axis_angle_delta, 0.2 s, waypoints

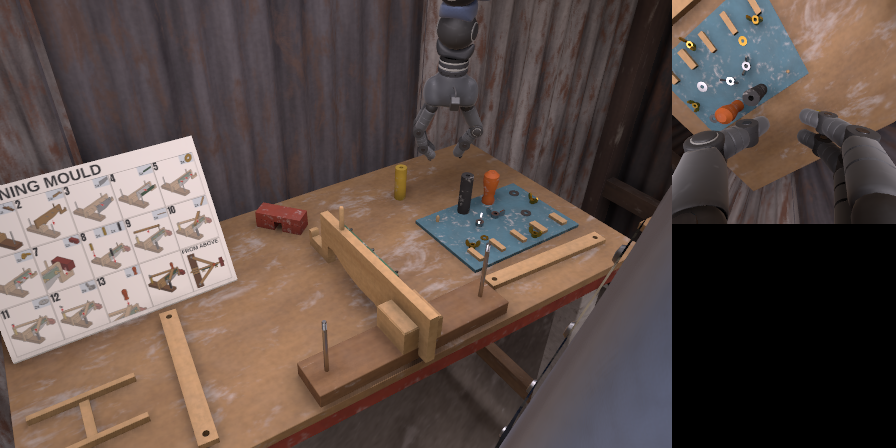R 841 -579 979, 2 0 -100, 67 74 1, 38, tips 0 -31 176, 15 29 178, -15 30 178. Base. Camera 58 247 1593, 67 -45 -59, -58 -82 -3

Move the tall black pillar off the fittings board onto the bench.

position: -5.5 -2.8 -1.6; rotation: -0.06 0.16 -0.99 2.7; gripper: 3.8; thumb: 0.0 0.0 0.0; index: 0.0 0.0 0.0; middle: 0.0 0.0 0.0
base: 0.0 0.0 0.0
